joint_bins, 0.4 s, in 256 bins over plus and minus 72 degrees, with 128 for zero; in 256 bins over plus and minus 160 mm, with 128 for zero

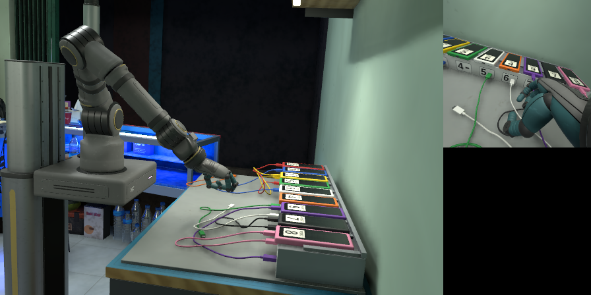R joints 91 38 65 130 44 7 -59, 453 -82 945, 12 49 -87, 97 -24 0, 14, tips 14 21 90, 14 58 92, 5 37 62. Torso joints 586. Base. Camera 618 -1150 1250, -16 97 -17, 98 17 6

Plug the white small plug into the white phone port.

128 128 128 128 128 127 128 45 128 128 128 128 128 128 128 128 128 128 129 141 128
